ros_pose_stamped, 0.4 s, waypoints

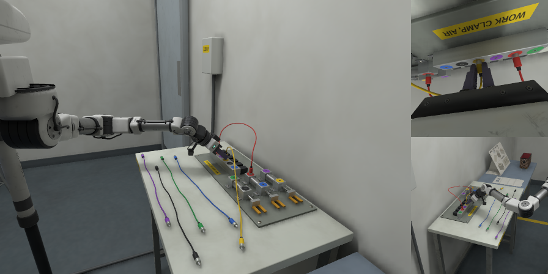R 879 147 916, 72 -1 -69, 0 100 -2, 12. Base. Camera 431 -699 1335, 37 87 -33, 92 -38 1
pose: {position: {x: 0.8788, y: 0.1465, z: 0.9162}, orientation: {x: -0.006, y: 0.920, z: -0.009, w: 0.392}}
gripper: {position: 0.0125}
base: {forward: 0.0000, left: 0.0000, turn_left: 0.000}

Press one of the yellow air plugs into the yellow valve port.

pose: {position: {x: 0.8779, y: 0.1459, z: 0.9182}, orientation: {x: -0.006, y: 0.919, z: -0.010, w: 0.394}}
gripper: {position: 0.0301}
base: {forward: 0.0000, left: 0.0002, turn_left: 0.000}
